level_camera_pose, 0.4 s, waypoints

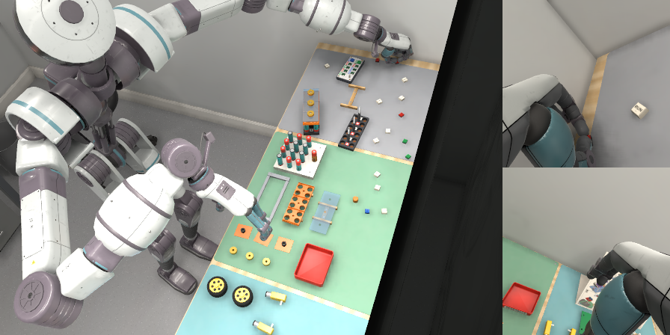R -180 1150 641, 0 100 0, 84 0 -54, 119, tips 21 -14 152, 30 130 154, 6 130 155. L 383 1534 1531, 7 99 14, -98 9 -16, 0, tips 24 -47 133, 27 -69 135, 9 -54 80. Base. Camera 1558, -11 82 57, 99 14 0
R455787410500600500584500446119t500500500i500500500m500500500 L596883633507599514402509484000t500500500i500500500m500500500 B500500500

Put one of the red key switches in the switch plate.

L580872633510599512401508512000t501495498i501503498m500499498
